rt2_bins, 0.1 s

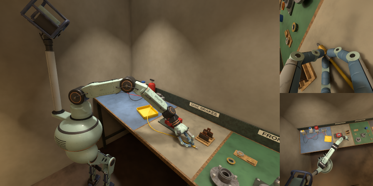R 128 -796 863, -23 -72 -66, 21 62 -75, 9, tips 0 -14 144, 11 4 143, -11 4 143. Base. Camera -609 -787 1534, 82 41 -41, 45 -89 0

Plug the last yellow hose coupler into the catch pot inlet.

0 128 128 132 128 128 128 255 128 128 128 128 128 128 128 128 128 128 128 128
